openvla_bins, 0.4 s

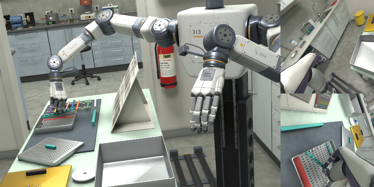R -387 82 1767, -24 88 40, 47 47 -75, 0, tips 15 36 124, 16 56 125, 6 44 68, -9 41 60, -21 38 54. L 172 68 1007, 11 95 30, 51 -31 80, 96, tips 15 12 123, 21 -106 124, 4 -106 125, -13 -107 122, -28 -104 102. Base. Camera 631, -11 -95 -30

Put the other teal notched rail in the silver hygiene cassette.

118 135 131 132 156 137 0 128 128 128 128 128 128 128 128 128 128 128 128 128 128 128 128 128 128 128 128 128 255 128 128 128 128 128 128 128 128 128 128 128 128 128 128 128 128 128 128
